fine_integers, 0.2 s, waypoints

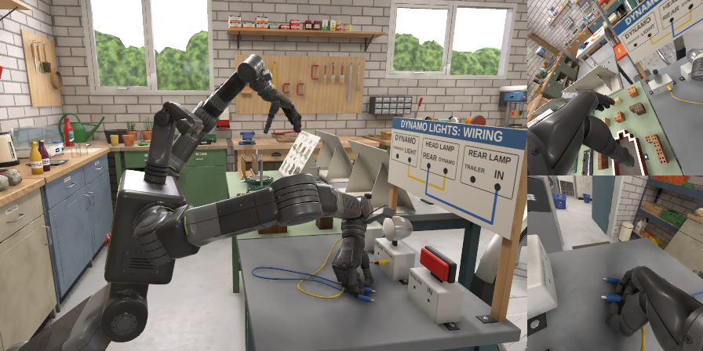R 546 -366 -2, 20 -35 -91, -87 -49 1, 8, tips 17 31 106, 18 64 108, 7 43 74, -10 40 66, -21 39 60. L 501 64 367, 0 0 -100, -100 0 0, 96, tips 15 12 123, 21 -106 124, 4 -106 125, -13 -107 122, -28 -104 102. Base. Camera 52 -1004 468, 33 92 -22, 94 -34 0
54640,-36612,-200,24918,-14486,5212,788,1739,3057,10631,1758,6378,10801,653,4312,7409,-964,4014,6640,-2088,3877,5973,50051,6438,36702,22222,-22188,-33,9600,1505,1200,12308,2108,-10565,12424,399,-10619,12530,-1253,-10690,12154,-2812,-10437,10222,0,0,0

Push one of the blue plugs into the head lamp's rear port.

54539,-36541,-588,24930,-14483,5223,845,1689,3059,10623,1750,6351,10790,651,4322,7430,-968,4028,6584,-2108,3921,5936,50007,6449,36721,22220,-22187,-38,9600,1505,1200,12308,2108,-10565,12424,399,-10619,12530,-1253,-10690,12154,-2812,-10437,10222,0,4,0
